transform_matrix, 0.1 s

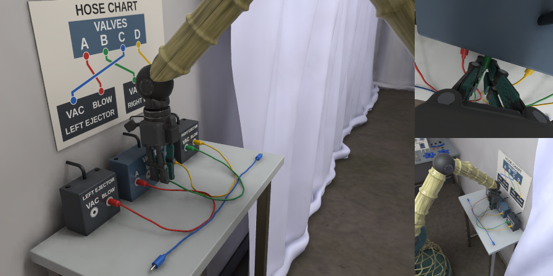R 758 -138 957, -1 2 -100, -5 -100 -1, 12. Camera 305 540 1384, 40 -83 -38, -91 -42 -2
matrix: 0.999 -0.050 -0.014 0.758 -0.049 -0.999 0.015 -0.138 -0.015 -0.015 -1.000 0.957; gripper: 0.012

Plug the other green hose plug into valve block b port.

matrix: 0.999 -0.049 -0.012 0.763 -0.049 -0.999 0.015 -0.138 -0.013 -0.014 -1.000 0.958; gripper: 0.000
